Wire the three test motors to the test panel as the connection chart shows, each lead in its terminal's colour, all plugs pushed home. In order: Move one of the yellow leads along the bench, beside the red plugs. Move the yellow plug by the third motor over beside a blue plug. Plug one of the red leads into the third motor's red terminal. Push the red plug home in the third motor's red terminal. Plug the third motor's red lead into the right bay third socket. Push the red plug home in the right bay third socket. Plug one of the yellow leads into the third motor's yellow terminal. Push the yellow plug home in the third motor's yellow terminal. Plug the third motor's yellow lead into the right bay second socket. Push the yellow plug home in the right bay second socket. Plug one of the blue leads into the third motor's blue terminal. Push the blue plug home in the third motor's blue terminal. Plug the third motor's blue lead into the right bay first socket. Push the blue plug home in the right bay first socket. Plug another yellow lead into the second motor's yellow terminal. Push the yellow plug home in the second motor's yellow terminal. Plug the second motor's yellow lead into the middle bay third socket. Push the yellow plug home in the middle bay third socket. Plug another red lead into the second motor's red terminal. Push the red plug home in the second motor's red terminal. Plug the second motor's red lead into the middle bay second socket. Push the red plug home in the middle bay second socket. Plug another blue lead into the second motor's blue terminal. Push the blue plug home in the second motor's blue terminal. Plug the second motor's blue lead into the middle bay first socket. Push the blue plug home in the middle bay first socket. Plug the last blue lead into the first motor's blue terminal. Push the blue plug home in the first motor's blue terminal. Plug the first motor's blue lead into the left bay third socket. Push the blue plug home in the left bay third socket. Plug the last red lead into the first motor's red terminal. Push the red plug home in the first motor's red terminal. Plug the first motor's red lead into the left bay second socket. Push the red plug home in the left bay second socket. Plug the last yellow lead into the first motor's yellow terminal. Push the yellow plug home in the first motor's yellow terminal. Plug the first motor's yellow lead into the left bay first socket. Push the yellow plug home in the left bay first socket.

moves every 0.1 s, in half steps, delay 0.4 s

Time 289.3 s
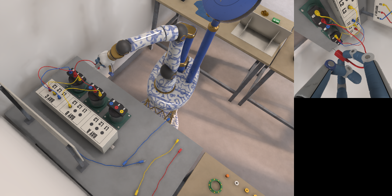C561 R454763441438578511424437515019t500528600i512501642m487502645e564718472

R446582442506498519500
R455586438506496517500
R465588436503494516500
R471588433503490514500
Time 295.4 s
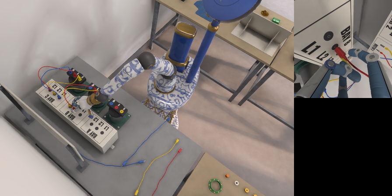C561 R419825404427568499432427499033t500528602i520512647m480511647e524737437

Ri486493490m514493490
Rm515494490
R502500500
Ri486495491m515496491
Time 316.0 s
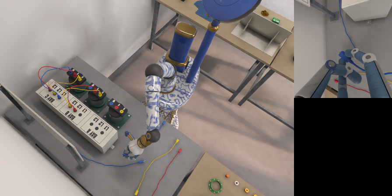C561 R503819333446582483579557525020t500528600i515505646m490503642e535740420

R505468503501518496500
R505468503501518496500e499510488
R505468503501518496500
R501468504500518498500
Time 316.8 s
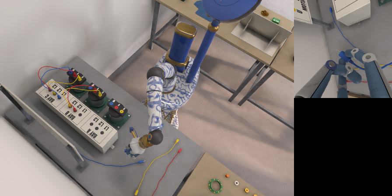C561 R505805334449586497586551504020t500528600i515505646m490503642e537742417

hold
hold
hold
hold
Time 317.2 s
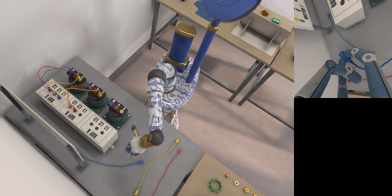C561 R506801335450587502587550496020t500528600i515505646m490503642e538744415

hold
hold
hold
hold
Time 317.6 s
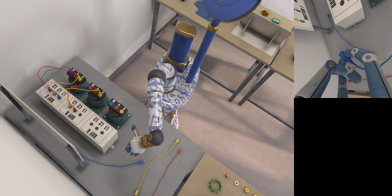C561 R506800335450587502587550496020t500528600i515505646m490503642e538744415

R498494527500500498500
R496488556499502494500
R495480585498504492500
R495480597500506490500
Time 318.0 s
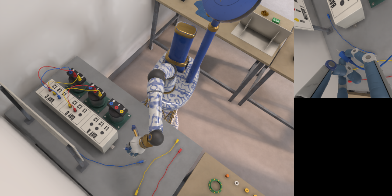C561 R506800335450587502587550496020t500528600i515505646m490503642e538744415

R495480606499508488500
R493480608499508488500
R494484610502510489500
R492488610502512489500
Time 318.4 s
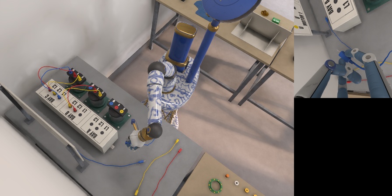C561 R505798348453588502588547494020t500528600i515505646m490503642e538733430

R492494610500516492500
R490498611500518492500
R490504609501520494500
R488508609501522496500
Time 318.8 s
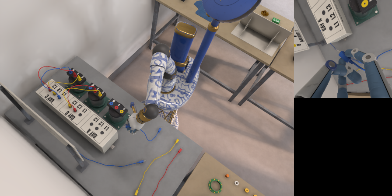C561 R505795368459591503591541489020t500528600i515505646m490503642e544724445

R488512609502526498500
R487518607502528498500
R487522605502528498500
R487522605502530498500
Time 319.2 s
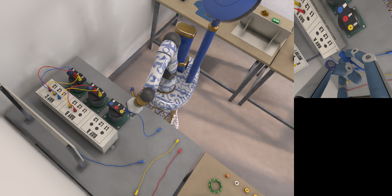C561 R502795394464593508590536476020t500528600i515505646m490503642e561718461

R485524606502530500500e541504509
R485526606502530500500
R485524606502530500500
R480522605502530500500
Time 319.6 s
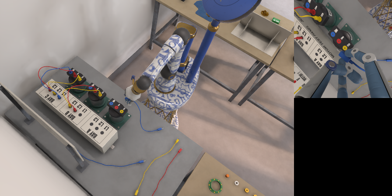C561 R500799416468594514584535459020t500528600i515505646m490503642e572718467

R474520604500530498500
R468516604499530496500
R462512603497530495500
R452508599495530495500
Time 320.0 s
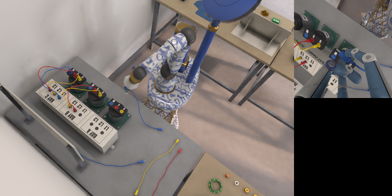C561 R497805439472594521574535442020t500528600i515505646m490503642e578719468

R441500593492530494500
R432494589490528492500
R426490582486526491500
R426486574486524493500
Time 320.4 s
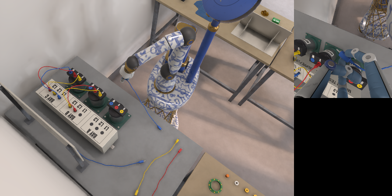C561 R490808460480595523560530426020t500528600i515505646m490503642e573718468

R437486559488520494500
R454490541491514496500
R476496522
R492498508
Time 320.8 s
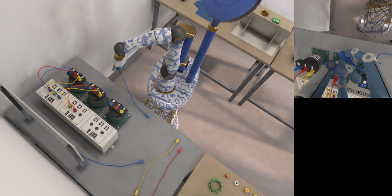C561 R476807478491598516546519413020t500528600i515505646m490503642e556718470

hold
hold
R500500498
hold
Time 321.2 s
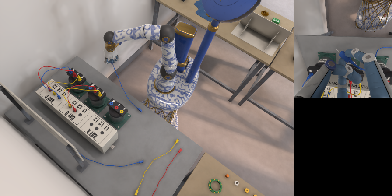C561 R468805485495599512539512409020t500528600i515505646m490503642e549719471

hold
hold
hold
hold
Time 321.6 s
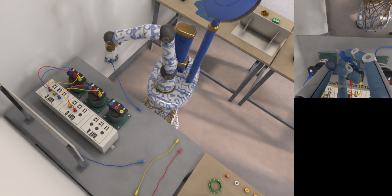C561 R468805485495599512539513409020t500528600i515505646m490503642e549719471

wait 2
R492508520491500496500
R485518542482498492500
R473528563475496489500
R468530569471494488500e423528548
R462522560468498487500
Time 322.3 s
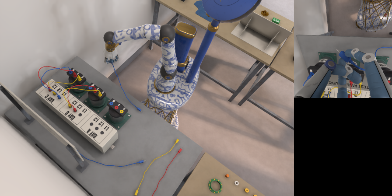C561 R468806486496599510539511409020t500528600i515505646m490503642e548720471

R457512546468502485500
R453500527468504485500
R452492513468508487500
R449484499466510487500
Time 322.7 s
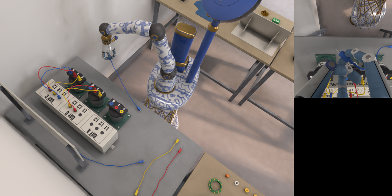C561 R462811498504600492542492410020t500528600i515505646m490503642e537723477

R446480489466512487500
R448480479467512489500
R452482470467514489500
R459488454467514489500
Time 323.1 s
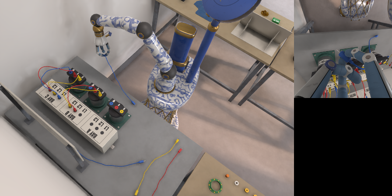C561 R453810502513594469536466413020t500528600i515505646m490503642e520734489

R466496440465512489500
R478508419467512491500
R491518404470510492500
R502524397472508494500
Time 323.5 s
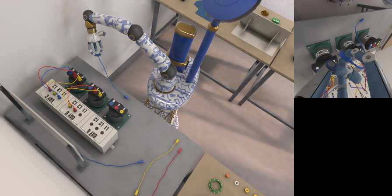C561 R441805495518581444524441422020t500528600i515505646m490503642e505751498

R510528397476508495500
R512530397481508496500
R510528399483506496500
R497528413483504496500
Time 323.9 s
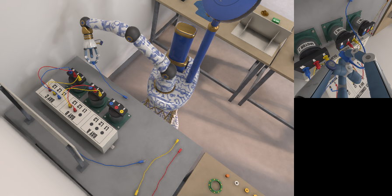C561 R439808477518566427515425436020t500528600i515505646m490503642e503752497

R484524428485502497500
R477520442489502498500
R478516456494502499500
R486508474
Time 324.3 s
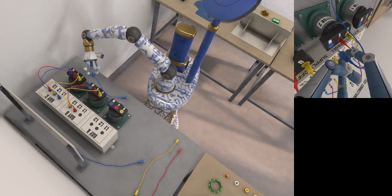C561 R440813459516556418511417446020t500528600i515505646m490503642e504749494

R494502491
R500500500500500500500
hold
hold
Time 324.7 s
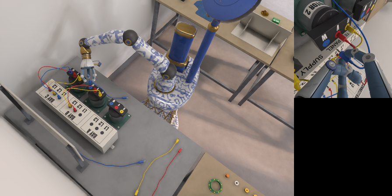C561 R436817448517549415509413452020t500528600i515505646m490503642e500754492

Rt500500502i490498499m511497497
Ri484494491m515495490
Rt500500502
Ri483495490
Rt500500498i484499492m514499492
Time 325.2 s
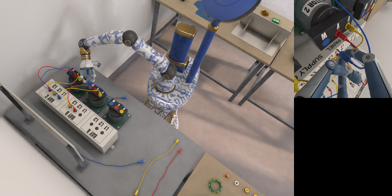C561 R435817447517549415509413452020t500528600i515505646m490503642e499755491

Rm515500492
Rt500499498i485499493
hold
hold
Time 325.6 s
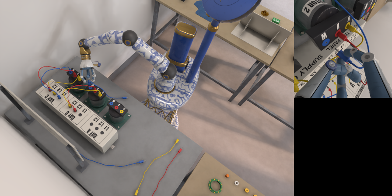C561 R435817447516549415509413452019t500528602i515501645m490499641e499754491

R500510502498500502500
R499520506497500505500
R499524506497500505500
R499520504497500505500
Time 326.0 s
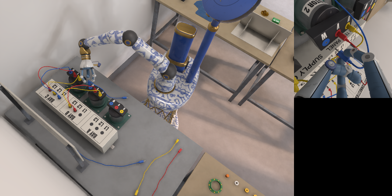C561 R435817447516549415509413452019t500527600i515502645m490499641e499754491

R500518502
R500518502
R500518500
R500518500
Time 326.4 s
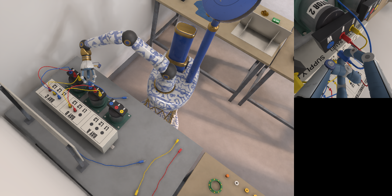C561 R435821448515548413512412454018t500527600i515502645m490499641e499756493

R500516500
R500516500
hold
R502504498
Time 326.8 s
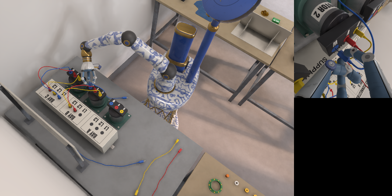C561 R435825449515548413512412454019t500527600i515502645m490500641e498758494

R502500500
hold
hold
hold
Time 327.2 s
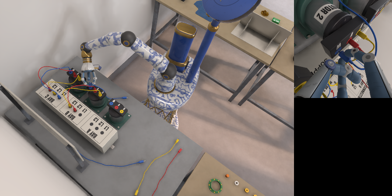C561 R435827449515548413512412454019t500527600i515504645m490501642e497759494

Rt500500499i507504499m493504499
hold
Ri507504499
Rt500500501i507505500m492505500
Ri501503502m492507504
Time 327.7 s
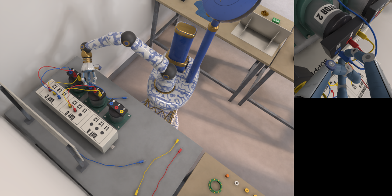C561 R435827449514548413512412454019t500527600i515504645m490501642e497759494

Rt500501502i499503502m496505504
Rt500501502i497501502m500503503
Rt500501502i497501501m501501503
hold
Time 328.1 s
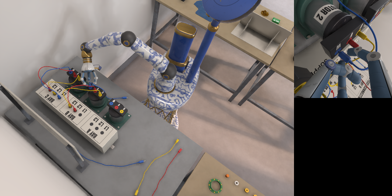C561 R435827449515548413512412454031t500527599i523509644m482506641e497759494

hold
hold
R500494500506500501500
R500488500515500501500
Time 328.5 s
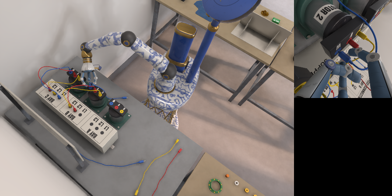C561 R435827449515548413512412454034t500529602i520511647m479511646e497759494

R500486498518500500500
R500486498518502500500
R500484500519502502500
R502484500519500502500
R502486500518500500500
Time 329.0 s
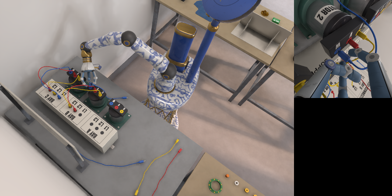C561 R435826449514552416513415450034t500529602i520511647m480511646e498757492

R500490498514500499500
R500494500508500500500
hold
hold
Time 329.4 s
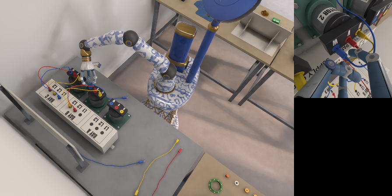C561 R435823449513563423513422438034t500529602i520511647m480511646e501751488

hold
Ri490494498m508496500
Ri485491493m515492493
Ri485492492m515492492
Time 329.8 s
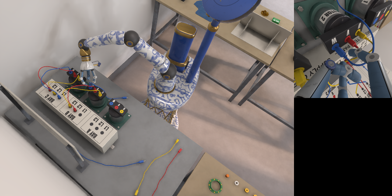C561 R435822449513568428512427433034t500529602i520511647m480511646e502749486

Ri486492491m515492491
Ri486493490m514493490
Rm515494490
Ri485495490
Rm514496491
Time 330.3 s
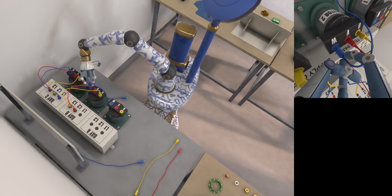C561 R435822449513568428513427433017t500529602i509505642m490505642e502749486

Rt500499498i485496491
hold
hold
hold
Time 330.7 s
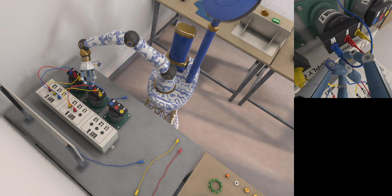C561 R435822449514568428513426433016t500528602i509503641m491503641e502749486

R500506498
R501512494
R501522496
R500530500
R498530500t500501503
R498524498t500501502
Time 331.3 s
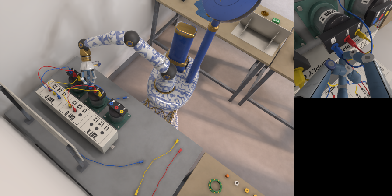C561 R435822448513568428513426434015t500528600i509503641m491503641e502749485

R500522500t500500499
R502520502
R502510498
R501500494
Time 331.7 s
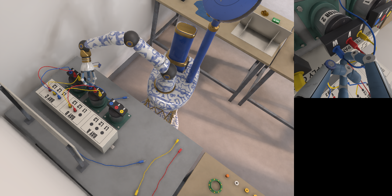C561 R435824448513567427513426434018t500528601i510507642m491507642e501750486

R500492492
R499488494t500500501
Ri485496491m514496492
R500494500t500500502i485499492m513499493
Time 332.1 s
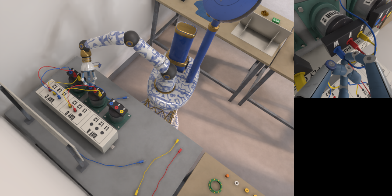C561 R435825449513567427513426434019t500528600i509508642m490509642e501750486

Rm513501494
hold
Rt500500498
hold
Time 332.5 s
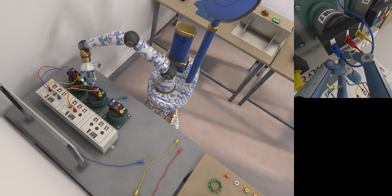C561 R435823447514568428512427433014t500528601i509501641m492501640e502749485

hold
R498494502
hold
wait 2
Rt500500502i507504499m493504499
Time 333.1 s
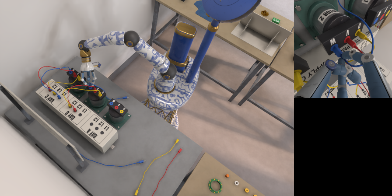C561 R435823447513568428512427433014t500528600i509501641m492501641e502749485

hold
Ri507504499
Rt500500498i509506501m491506501
Ri508507505m492507505
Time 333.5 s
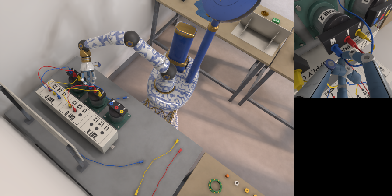C561 R435823448514568428512427433014t500528600i509501641m492501641e502749485

Ri503505504m496505504
Rm500502503
Ri499501503m501501503
Rt500500501m500501503
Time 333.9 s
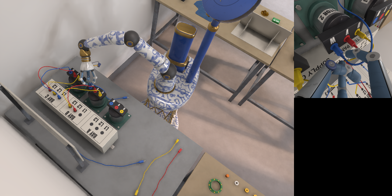C561 R435822448513568428513427433029t500528600i519508641m482508641e502749485

Rt500500502i500501502
hold
Rt500501502
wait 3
R502502498
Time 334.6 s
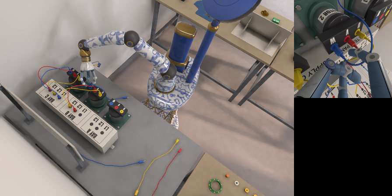C561 R435822448513568428513427433034t500529602i520512646m480511647e502749485

hold
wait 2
R496484519502500500500
R493466541
R491446553509500502500
